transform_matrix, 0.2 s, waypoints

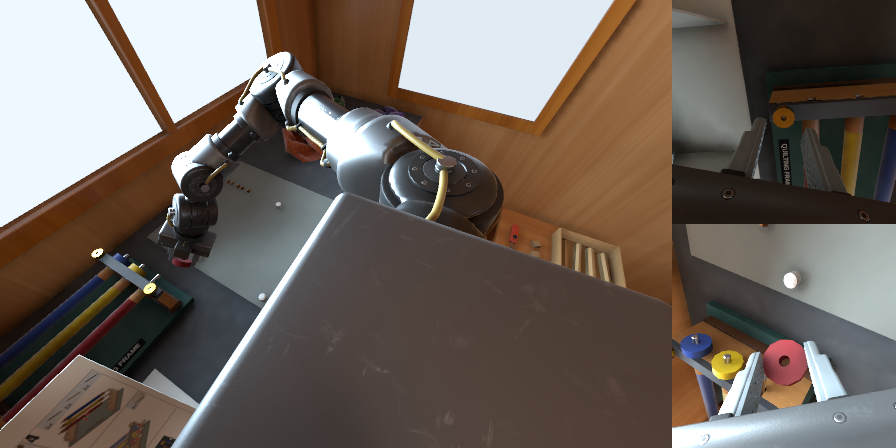R 590 -203 109, 43 26 -86, -79 -35 -50, 41. L 601 236 172, 0 0 -100, 94 -34 0, 37. Base. Head -64 53. Camera 83 -67 705, 26 -55 -80, -90 -44 0
right matrix: 0.432 -0.792 0.432 0.590 -0.900 -0.347 0.263 -0.203 -0.058 -0.502 -0.863 0.109; gripper: 0.041
left matrix: 0.343 0.939 -0.003 0.601 0.939 -0.343 0.004 0.236 0.003 -0.004 -1.000 0.172; gripper: 0.037
base: 0.000 0.000 0.000
head: -1.120 0.919

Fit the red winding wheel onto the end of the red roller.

right matrix: 0.309 -0.886 0.346 0.596 -0.814 -0.058 0.579 -0.185 -0.492 -0.461 -0.738 0.131; gripper: 0.031
left matrix: 0.345 0.939 -0.003 0.601 0.939 -0.345 0.004 0.236 0.002 -0.004 -1.000 0.172
head: -1.112 0.919
